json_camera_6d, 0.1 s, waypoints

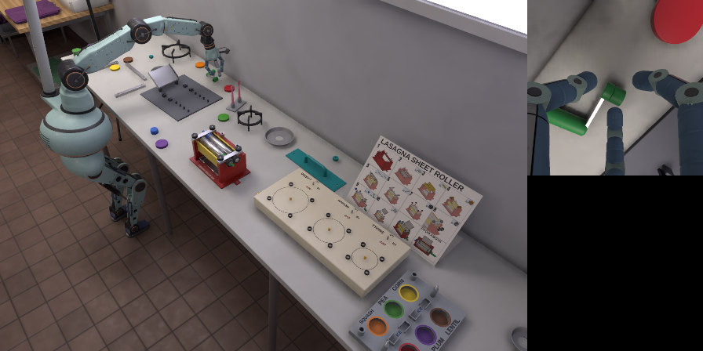R -259 -583 2335, 21 74 64, -59 61 -52, 41, tips 0 -29 147, 25 14 147, -25 14 147. Base. Camera 1250, 0 -72 -69
{"arm": {"position": [-0.259, -0.583, 2.335], "rotation": [0.777, 0.271, -0.568, -0.594, 0.614, -0.520], "gripper": 0.041, "thumb": [0.000, -0.029, 0.147], "index": [0.025, 0.014, 0.147], "middle": [-0.025, 0.014, 0.147]}, "base": [0.000, 0.000, 0.000]}

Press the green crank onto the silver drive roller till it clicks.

{"arm": {"position": [-0.269, -0.579, 2.345], "rotation": [0.785, 0.264, -0.561, -0.584, 0.617, -0.528], "gripper": 0.041, "thumb": [0.000, -0.029, 0.146], "index": [0.025, 0.014, 0.147], "middle": [-0.025, 0.014, 0.147]}, "base": [0.000, 0.000, 0.000]}
